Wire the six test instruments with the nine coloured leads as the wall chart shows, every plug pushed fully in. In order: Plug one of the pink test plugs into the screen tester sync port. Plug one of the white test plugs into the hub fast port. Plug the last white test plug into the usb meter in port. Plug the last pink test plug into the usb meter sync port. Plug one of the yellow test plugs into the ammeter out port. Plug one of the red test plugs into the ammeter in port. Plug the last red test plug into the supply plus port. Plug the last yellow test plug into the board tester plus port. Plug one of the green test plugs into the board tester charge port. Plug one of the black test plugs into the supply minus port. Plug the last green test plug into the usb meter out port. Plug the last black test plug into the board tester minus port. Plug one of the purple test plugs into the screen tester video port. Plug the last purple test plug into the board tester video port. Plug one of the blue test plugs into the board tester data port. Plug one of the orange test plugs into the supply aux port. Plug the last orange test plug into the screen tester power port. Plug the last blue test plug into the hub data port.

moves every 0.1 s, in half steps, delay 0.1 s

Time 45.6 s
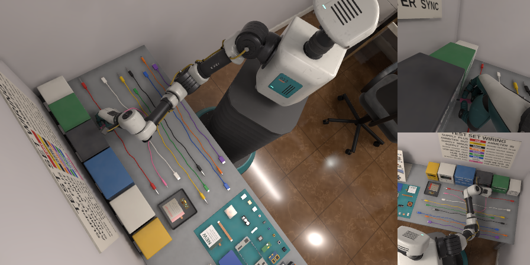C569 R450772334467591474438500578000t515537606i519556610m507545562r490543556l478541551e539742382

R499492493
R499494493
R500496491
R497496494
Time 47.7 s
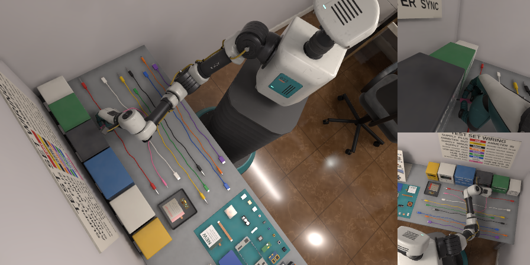C569 R450772334467591474438500578000t516537606i518557609m507544567r490542559l479540553e539742383

R506496501t500496500m500500502
R512504507t500499499m500500502
R518512509m500500503
R516510509
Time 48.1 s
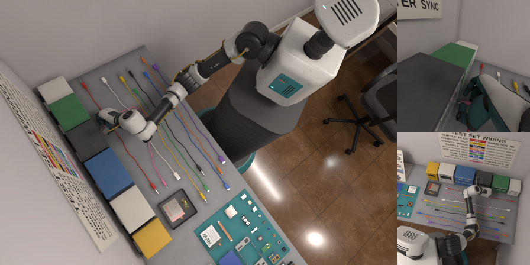C569 R450772334467591474438500578006t518531606i518563608m507543572r490540566l479539559e539742383

hold
hold
Rt500505500i500495500
hold
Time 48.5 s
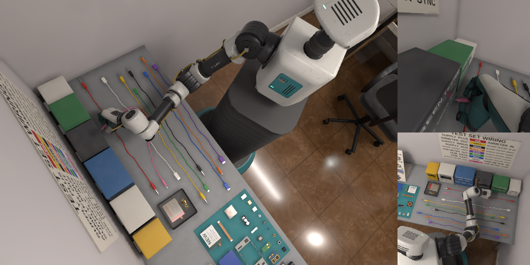C569 R452774335467591474438500578006t518531606i518563608m507543574r490540567l479539559e540743385

Ri500495500
Ri501495500
Rt500501500i501495500
Rt500501500i501495500
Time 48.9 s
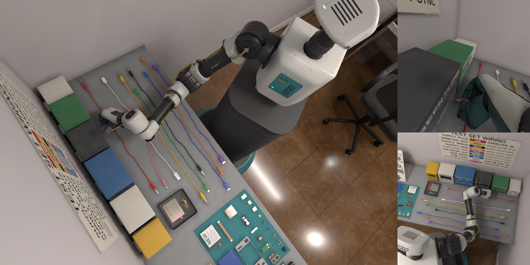C569 R452774335467591474438500578000t518536606i519557608m507543574r490540567l479539559e540743385

Rt500500499i500498499r500500499
Rt501506496i501493496m500500498r500500498l500500498
Rt502513492i503487491m500500497r500500497l500500497
Rt502517490i503485490m500500497r500500497l501500497
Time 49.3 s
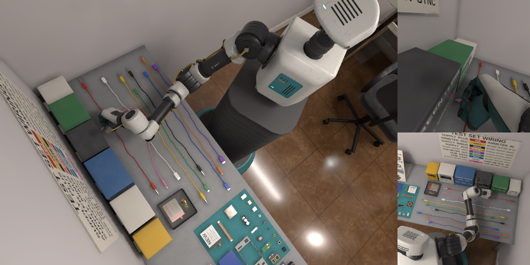C569 R452774335467591474438500578000t518538605i519551607m507543573r490540566l479539559e540743385

R503496499t501513494i502489494m500500497r500500497l501501497
R502496496t501508496i501493496m500500497r500500497
R500496496t500504498i500497498m500500497r500500497l500500498
R500494496t500501500i499500500m500500497r500500497l500500498
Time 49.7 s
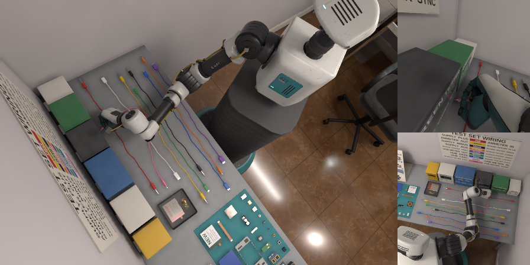C569 R452774335467591474438500578000t518540606i520550607m507543569r490540562l479540555e540743384

R500494496i500501500m500500497r500501497
R502494492m500501498r500501499l500501499
R503494490t500501499m500501500r500502500l500501500
R501492494m500500502l500500501
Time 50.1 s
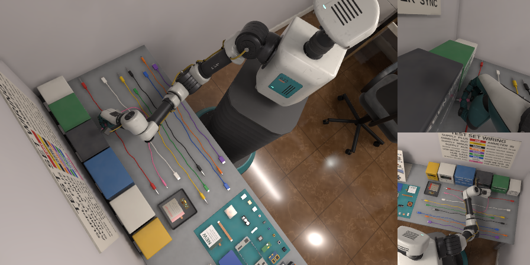C569 R452774334467591474438500578000t517539606i520551607m507544566r490541559l479540553e540743383

R497490501i500498499r500501501
R495496504l500500501
R499502502
R502504496
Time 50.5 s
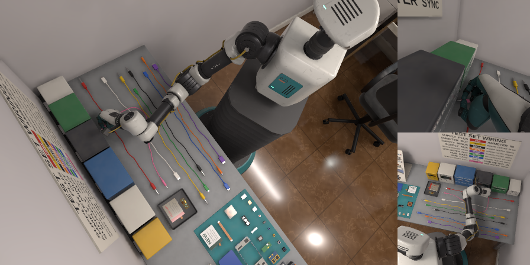C569 R451773333467591474438500578000t517539606i520551607m507544567r490542560l479540554e540742382

R505498491r500499501
R504490493
R501486498
R495492504
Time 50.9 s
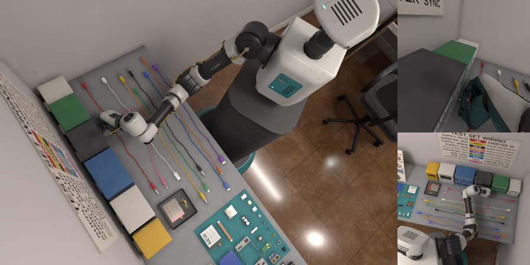C569 R451774332467591474438500578000t517539606i520551607m507544567r490541561l478540554e540742381

R494500506
R499506502
R506502494t501502500
R504498493
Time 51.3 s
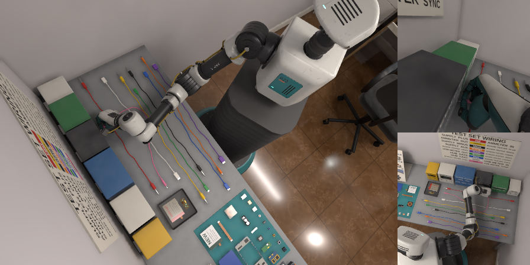C569 R450774333467591474438500578000t517539606i520551607m507544567r490541561l478540554e539742381

R501492498i500498499
R499492502t500502499
hold
hold
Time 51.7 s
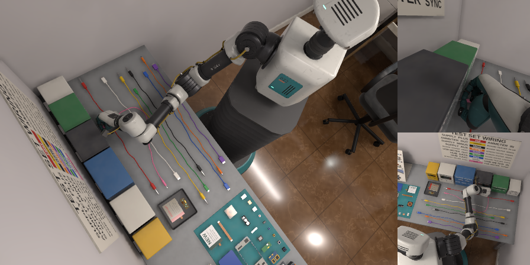C569 R450774332467591474438500578000t518539606i520551607m507544567r490541561l478540554e540742380

R506500514500494500500t500501499
R511504531500488500500t500498500i499502500m499500502r500500501l500500501
R514506542500486500500t500493501i499509501m499500505r500500502l500500502
R512504541500486500500t500491501i498512501m500500505r499500504l500500503
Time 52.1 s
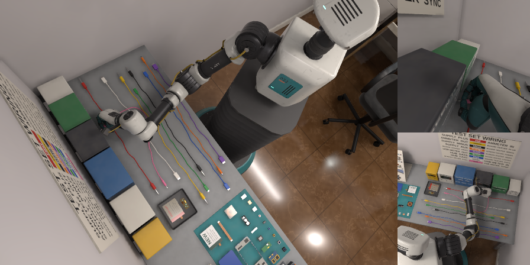C569 R451774334468591473435500576000t517539606i519551607m507544568r490541561l478540555e540742385

R511504538500486500500i498510501m500499504l500500502
R512506533500488500500t500496500i499506500m500500502r500500502l500500502
R509502521500492500500r500500502
hold
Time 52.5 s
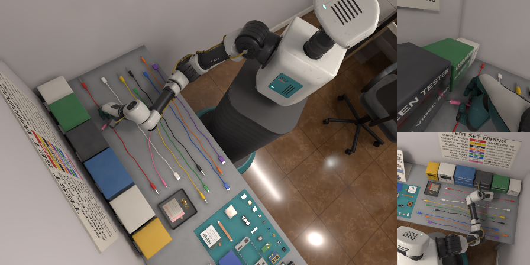C569 R453776342471591470428500570008t517530607i518564608m506543573r490541565l478540558e539742399

R502496501r500499501l501499501
hold
hold
hold
R495502493500490500500l500500501
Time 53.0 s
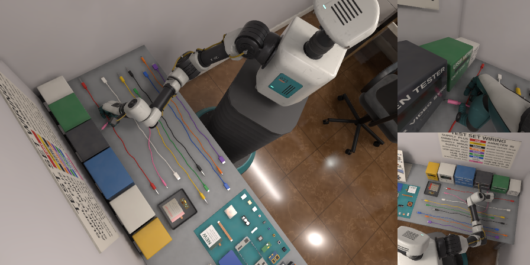C569 R453776343471591469427500568009t517530607i517565608m506544574r490540566l479539559e539741401

R489508483500480500500
R483512477500474500500
R484514480500476500500
R491518486499484502500
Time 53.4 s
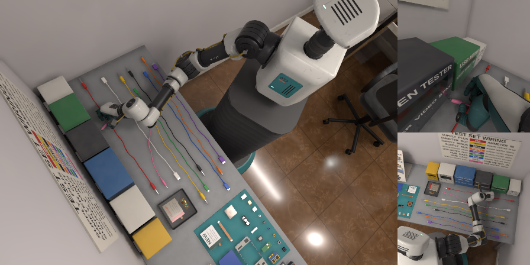C569 R451778340475591466420500560009t517530607i517565608m506544574r490540566l479539560e539741401

R498522495
R503522499
R503518499
R503510499
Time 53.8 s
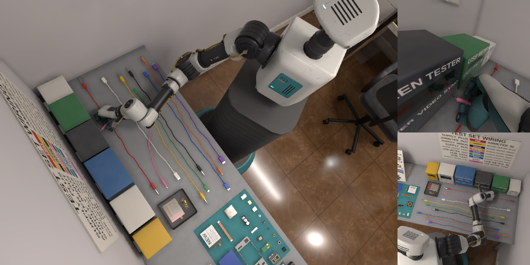C569 R450783338477591464416500554009t517530607i517565608m506544574r490540566l479539560e539741400

hold
hold
R502500501t500505500i500495500
Ri501495500
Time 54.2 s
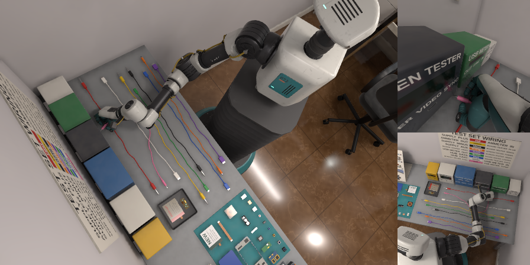C569 R450784338477590464416500554009t517530606i518565608m506544574r490540566l479539560e540742399

Ri501495500
Ri501495500
Ri500495500
Rt500501500i500495500
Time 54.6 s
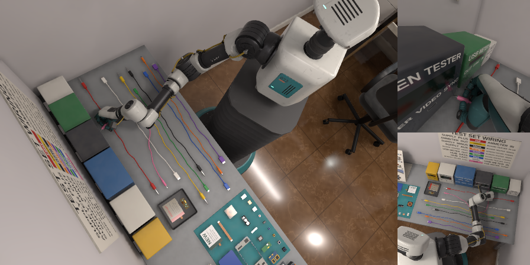C569 R450784338477590464416500554001t518535606i519558608m506544574r490540566l479539560e540742399

Rt500498500i500499500
Rt500502498i501497498m500500499r500500499l500500499
Rt501507496i502493496m500500497r500500497l500500497
Rt501510495i502491495l501500497
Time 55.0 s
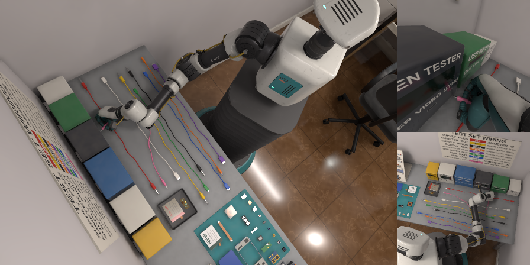C569 R450784338477590464416500554000t518534605i519556607m506544573r490540566l478539559e540742399

Rt501507497i501494497m500500497r500500497
Rt500505498i499495498m500500497r500500497l501501498
Rt500504499i499496499m500500497l501500498
Rm500500497r500500497l500500498
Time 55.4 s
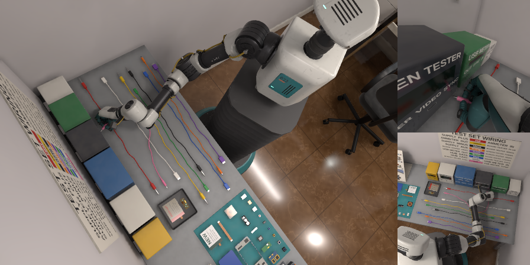C569 R450784338477590464416500554000t518535605i519555607m506544569r490540562l479540556e540742399

Rt501506498i501495498m500500497r500500497l500500498
Rt501507497i501494497m500500497l500500498
Rt501508496i501493496m500500497r500501498l500501498
Rt501509495i502492495r500501498l500501498
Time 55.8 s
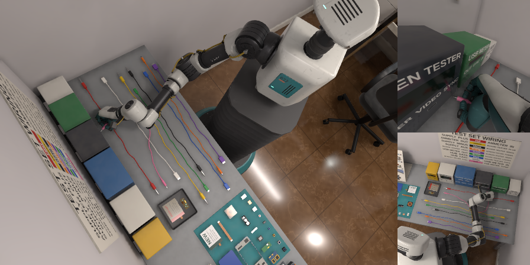C569 R450784338477590464416500554000t518536606i519555607m506544565r490540559l479540553e540742399

Rt501510495i502491495m500501498
Rr500501499l500501499
R508482502m500501499l500501499
R516452509r500501499
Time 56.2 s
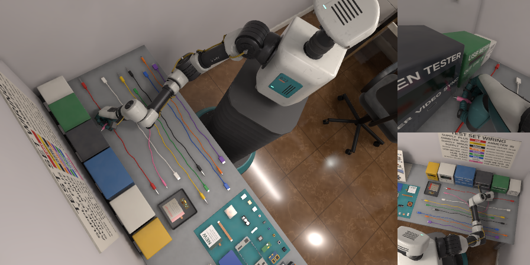C569 R450784338477591464416500555000t518536606i520555608m506545563r490541557l478541552e540742399

R527424512500504500500t501508496i500492495r499501499
R541412517500510500500t501507497i500493496r499501499
R551428518500518500500t501508496i501492496r500502499
R555460516500528500500t502509495i502491495
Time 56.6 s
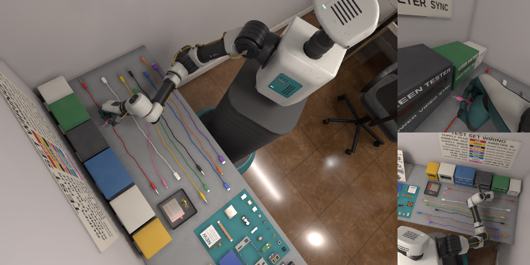C569 R456771341475590465419500558000t518536606i519555607m506545563r490542556l478542551e538739406

R554490513501530498500t502510495r500501500
R552508512501528498500t501511494i501490494
R542510511500520500500t501511495
R521506507t501510496i500491495
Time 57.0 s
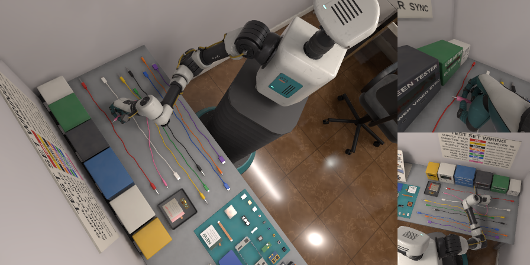C569 R466769344469591471431500572000t518536606i520555608m506545563r490543556l478542551e543742405

Rt501506497i499494497
Rt501505498i500495498
hold
hold
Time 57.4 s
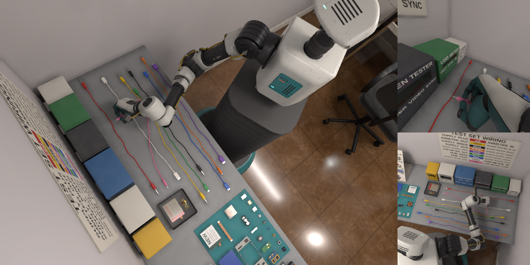C569 R467770345469590471433500574000t518536606i519555608m506545563r490543556l478542551e545743405

Ri501495497
hold
hold
hold
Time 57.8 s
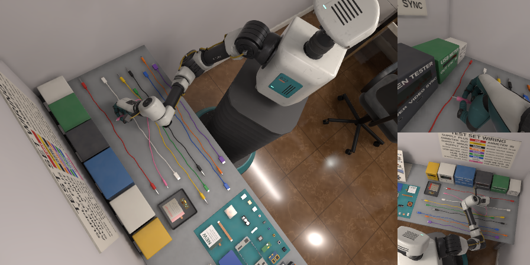C569 R467770345469590471433500574000t518536606i519555608m506545563r490543556l478542551e545743405

hold
R501498498
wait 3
R484504487500512500500
R467512478500522500500
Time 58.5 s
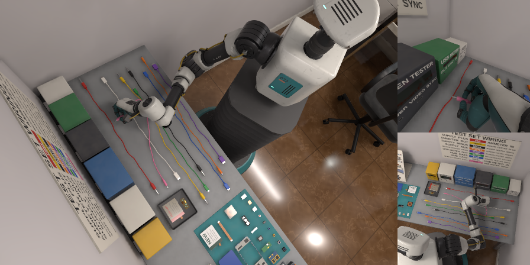C569 R467770345469590471433500574000t518536606i519555608m506545563r490543556l478542551e545744405

R458514468502524501500
R459514471502520501500
R464510474500514500500t501506497i501494497
R471508478t501505497i501495497
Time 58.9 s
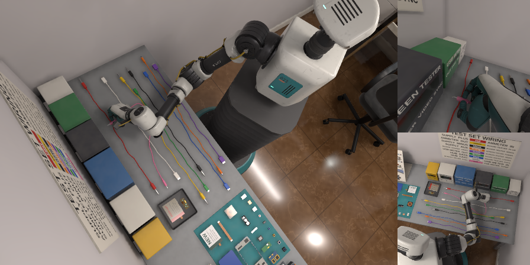C569 R459774340465591477444500583000t518536606i519555608m506545563r490543556l478542551e543745389

R478502481
R484498487
R488496489t501505498
R492496494
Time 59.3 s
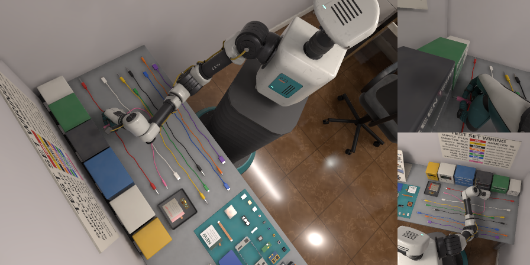C569 R454775336465591477447500585000t518536606i519555608m506545563r490543556l478542551e541743382

R494496494
R496494495500498500500
hold
hold
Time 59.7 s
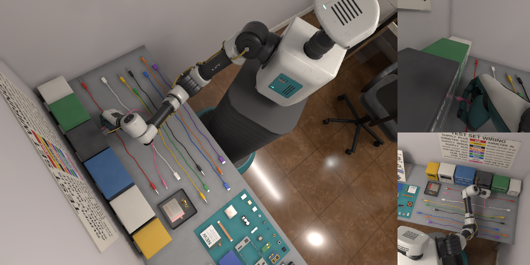C569 R452775335465591477446500584000t518536606i519555608m506545563r490543556l478542551e540743380

Rt501506497i501494497
Rt501508496i501493496
Rt501509496i501492496
R499498497500496500500t502513493i503488493m500500501
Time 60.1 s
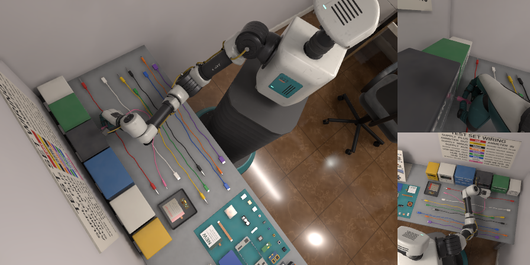C569 R452775335465591477446500584000t518536606i519555608m506545563r490543556l478542551e540742380

R497496496502492501500t503518489i504484489
R495494493502490501500i504483488
R494494490499492502500t503518489
R496494486497494501500m500500499
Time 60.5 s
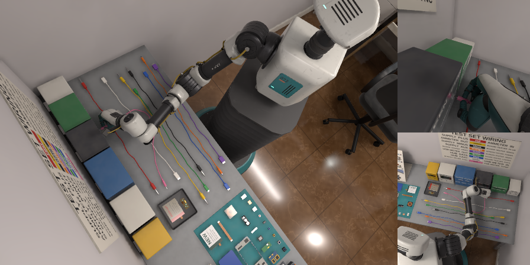C569 R451775334466591476442500581000t518537606i519555608m506545563r490543556l478542551e540743381

R498494483500496500500
R497490485
R492488489
R490488488
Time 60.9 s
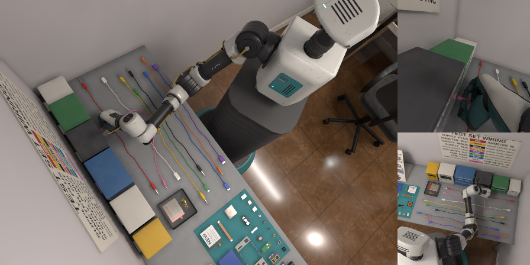C569 R451775334467591476441500581000t518537606i518556609m506545562r490543556l478542551e540742380

R493488483
R494492481
R491494486
R489494487
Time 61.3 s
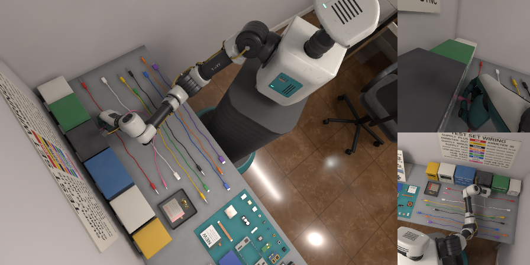C569 R450775333467591476441500581000t516538605i518556609m506545562r490543556l478542551e540742379

R490494485
R492494485
hold
hold
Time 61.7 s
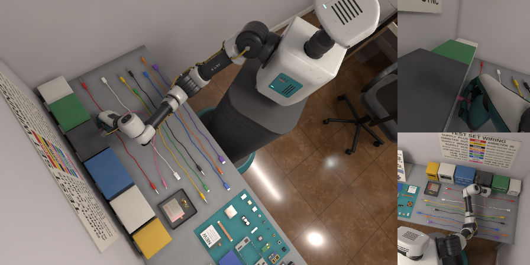C569 R449775333466591476441500581000t516538605i518556609m506545562r490543556l478542551e539742378

R500494491t502509495i502489494
R502496496t500501500i500499500
Rt500498500i500502500
R502498496t500495501i500504500
Rt500492501i499506499m500499503r500499502l500499501
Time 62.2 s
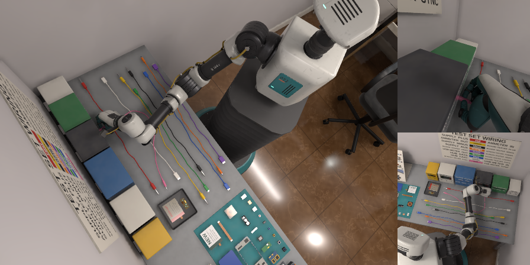C569 R449775332466591475440500580000t516537606i518558609m506545562r490543556l478542551e539742379

Rt501495500i499505498m500499507r500500504l501497503
R504496502t501498500m500499508r500499505l500499504
Ri500500499m500500506r500497505l500499503
R504496502i500499500m500500505r500497504l500501504
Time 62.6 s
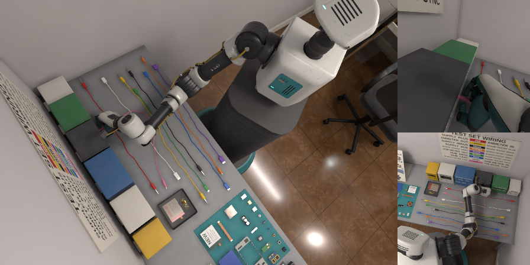C569 R449775332466591475440500580007t517531606i518564607m506544569r490542560l478540554e539742379

Rm500500502r500498503
Rm500500502r500500502
Rr500500502l500500501
hold
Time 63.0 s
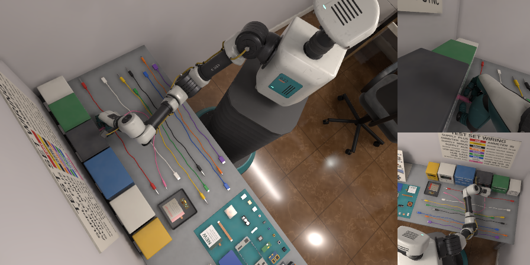C569 R449775332466591475440500580007t517531606i518563608m506543573r490540565l478540558e539742379

R504494502m500500501r500501501l500499501
Rr500501501l501499502
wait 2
R516478517
R527460539500502500500
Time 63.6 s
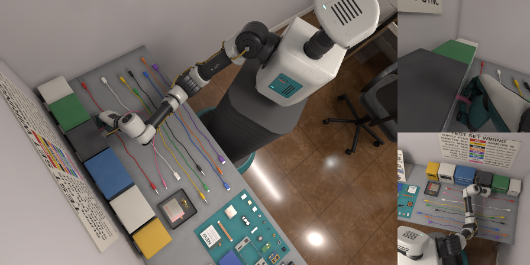C569 R450775332466591475440500580007t517531606i518563608m506543574r490540566l479539560e539742379

R527460569500512500500
R518472589498522499500t500493500i499506500
R506486594500530500500
R496492588500536500500
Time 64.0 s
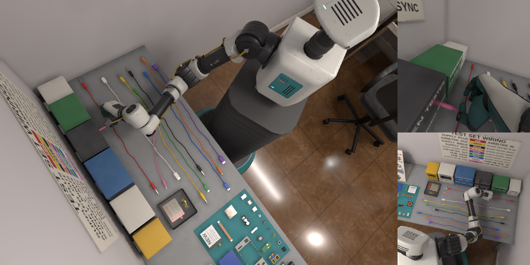C569 R454769344465591477446500584009t517530606i518564608m506543574r490540566l479539560e538741392

R491496581500540500500
R489496580500540500500
R491496581500540500500
R490496583500538500500
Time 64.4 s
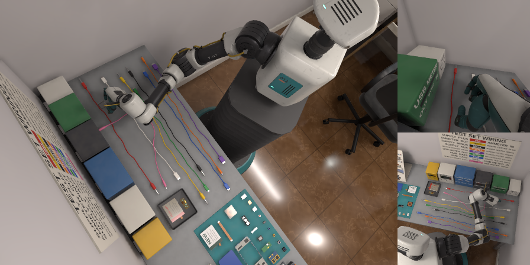C569 R452768361460590487469500595016t517524606i517569608m506543574r490540566l479539560e533736403

R490498583501538498500
R490504583501538498500
R492516582500538500500
R494528579502536501500
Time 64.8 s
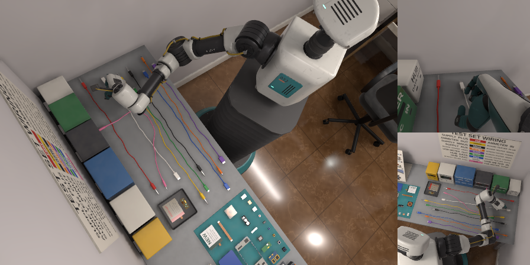C569 R449769379458591498496501600016t517524606i517569608m506543574r490540566l479539560e528729411

R496534566500528500500
R500532550500520500500
R501518528500512500500
R502504508
